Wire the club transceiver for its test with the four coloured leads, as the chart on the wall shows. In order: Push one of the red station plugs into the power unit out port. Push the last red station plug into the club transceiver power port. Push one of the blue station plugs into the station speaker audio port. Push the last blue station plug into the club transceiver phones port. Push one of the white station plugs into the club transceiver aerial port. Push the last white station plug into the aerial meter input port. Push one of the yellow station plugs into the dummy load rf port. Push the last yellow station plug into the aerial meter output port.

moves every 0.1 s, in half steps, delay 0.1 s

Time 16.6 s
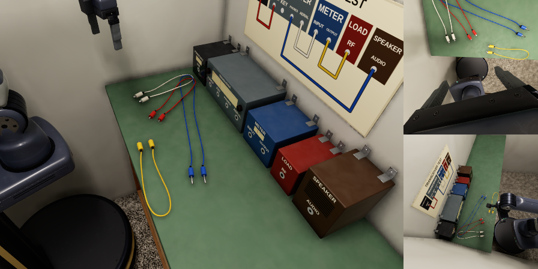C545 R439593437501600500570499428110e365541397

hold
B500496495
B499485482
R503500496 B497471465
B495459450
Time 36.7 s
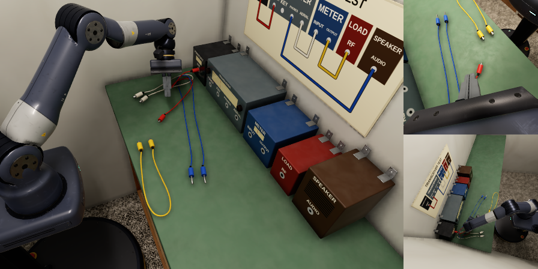C545 R478656455506584446401500488005e430577421

R482518474501546498500
R479522471500554500500
R477524471500558500500
R481518478500546500500
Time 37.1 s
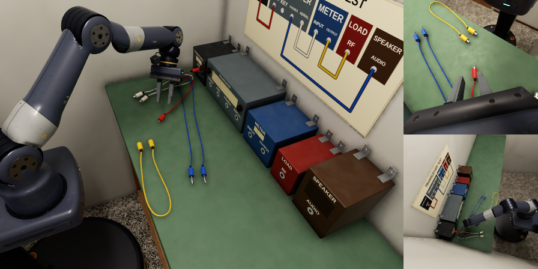C545 R474660450488584447403500523031e434578419

R486510484500530500500
R492504490500516500500
hold
hold
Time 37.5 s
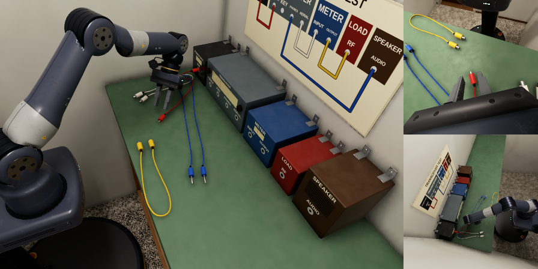C545 R472663447478584450409501542031e437578417

R501510496
R502524494
R502542494500498500500
R501552496
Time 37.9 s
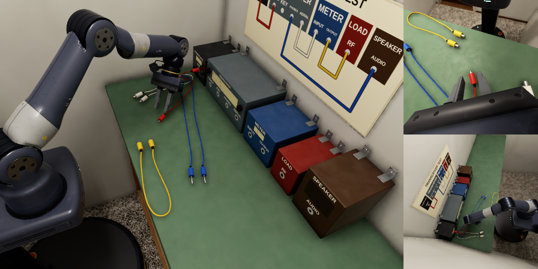C545 R472667447478584450409500542031e438579417

R501546498
R501530498
R499514498
hold
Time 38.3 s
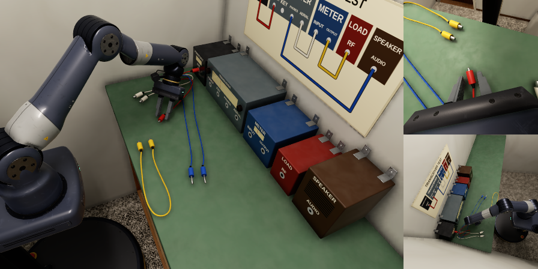C545 R472676447478584450409500541031e439584420

hold
R501496498502500501469
hold
R499498498500500500500
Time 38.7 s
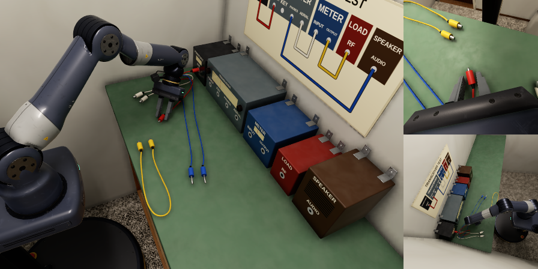C545 R472676447478584450409500541023e440584420

R499498498
hold
hold
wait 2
R499486498
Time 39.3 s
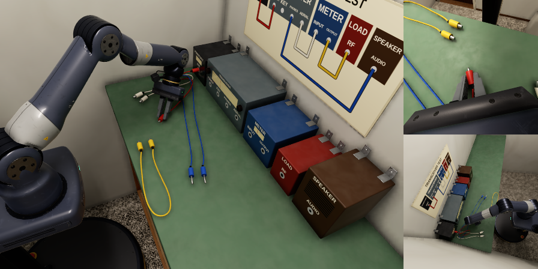C545 R472676447478584450409500541016e440584420

R501468498500498500500
R502440501500492500500
R505420505500486500500
R509422513500470500500
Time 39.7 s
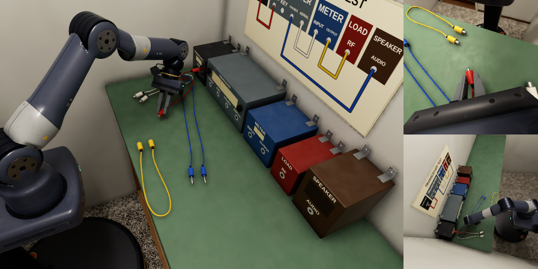C545 R473666447480584449407500537016e438581419

R517438521500454500500
R522464527500440500500
R523484529500434500500
R525496532500432500500
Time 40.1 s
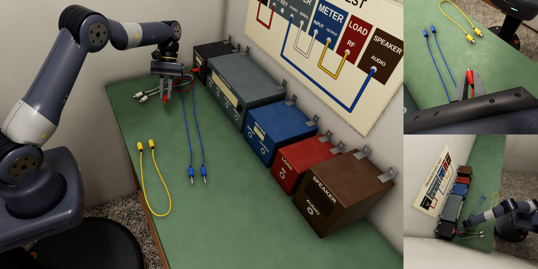C545 R477656453499584445400500501016e433577419

R526498534502432501500
R524500533502432501500
R525498532500432500500
R524500533500430500500
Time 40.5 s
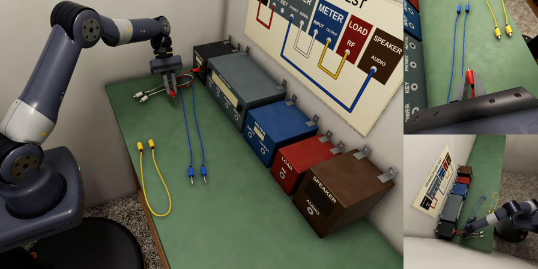C545 R482656460526584452412500452016e428576421

R524500533502432501500
R525498532502432501500
R525498532502432501500
R524500533502432501500
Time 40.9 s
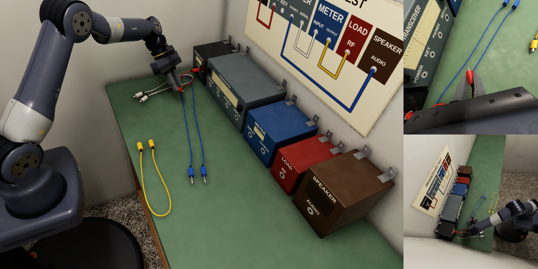C545 R488656468546584471448499415016e424571419

R524498533502432501500
R524498533502432501500
R524500533502432501500
R530510535502434501500
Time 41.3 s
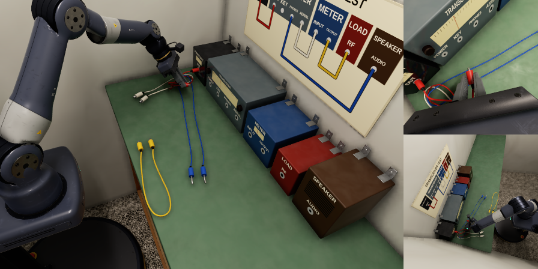C545 R493656476554584498496499400016e423567415

R537518539502438501500
R544532535502450501500
R546542531502464501500
R534536520500482500500
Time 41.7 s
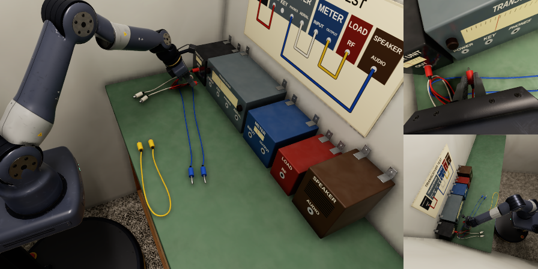C545 R501661484551584520537500407016e428568413

R522522510
R508510502
hold
R499498496
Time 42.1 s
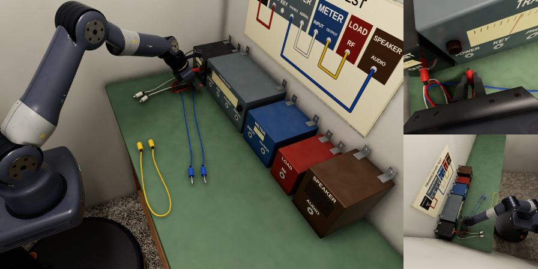C545 R506666487550584522542499409016e433574416

hold
hold
R507494496502498501500
R516492496
R520492495501498498500
